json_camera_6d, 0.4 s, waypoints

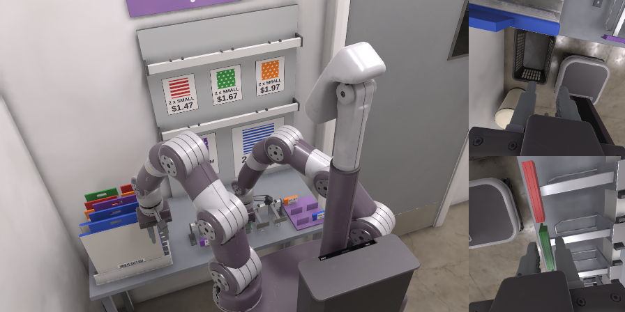R 40 266 1428, 5 77 63, -31 -59 75, 24. L -233 251 1206, 6 79 61, 95 -23 21, 30. Base. Camera 1184, -6 -79 -61
{"right": {"position": [0.040, 0.266, 1.428], "rotation": [-0.950, 0.231, -0.209, -0.308, -0.591, 0.745], "gripper": 0.024}, "left": {"position": [-0.233, 0.251, 1.206], "rotation": [-0.301, -0.565, 0.768, 0.952, -0.227, 0.207], "gripper": 0.030}, "base": [0.000, 0.000, 0.000]}

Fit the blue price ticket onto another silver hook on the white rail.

{"right": {"position": [0.040, 0.255, 1.421], "rotation": [-0.951, 0.229, -0.209, -0.307, -0.592, 0.745], "gripper": 0.024}, "left": {"position": [-0.233, 0.251, 1.206], "rotation": [-0.301, -0.565, 0.768, 0.952, -0.226, 0.207], "gripper": 0.030}, "base": [0.000, 0.000, 0.000]}
